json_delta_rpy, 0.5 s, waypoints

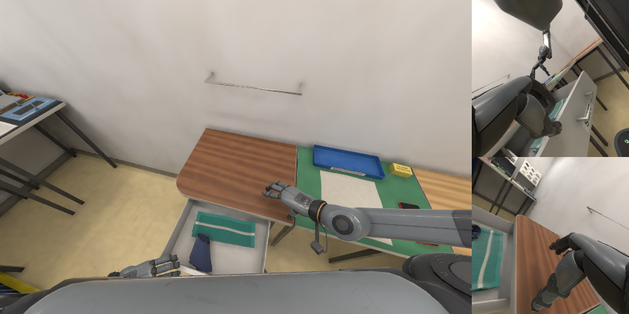R 343 -162 892, 26 21 -94, 70 64 33, 96, tips 17 -13 122, 29 106 124, 6 107 125, -18 107 121. L 153 211 805, 20 -55 -81, -24 77 -58, 41, tips 17 -18 123, 26 -75 125, 6 -75 125, -15 -75 121. Base. Head -2 52. Camera 126 -3 1443, 62 -2 -78, -3 -100 0

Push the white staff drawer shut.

{"right": {"position": {"x": 0.0, "y": 0.4, "z": 0.3}, "thumb": {"thumb_x": 0.1, "thumb_y": 0.0, "thumb_z": 0.0}, "index": {"index_x": 0.2, "index_y": -0.3, "index_z": -0.4}, "middle": {"middle_x": 0.0, "middle_y": 0.2, "middle_z": 0.0}, "ring": {"ring_x": 0.3, "ring_y": -0.8, "ring_z": 0.0}}, "left": {"position": {"x": -24.9, "y": 20.5, "z": -25.0}, "rotation": {"roll": -17.2, "pitch": -4.9, "yaw": 11.7}, "grip": 0.27, "thumb": {"thumb_x": 0.0, "thumb_y": -6.1, "thumb_z": 0.0}, "index": {"index_x": -0.4, "index_y": 9.5, "index_z": 0.0}, "middle": {"middle_x": 0.0, "middle_y": 9.6, "middle_z": 0.0}, "ring": {"ring_x": 0.4, "ring_y": 9.6, "ring_z": 0.0}}}
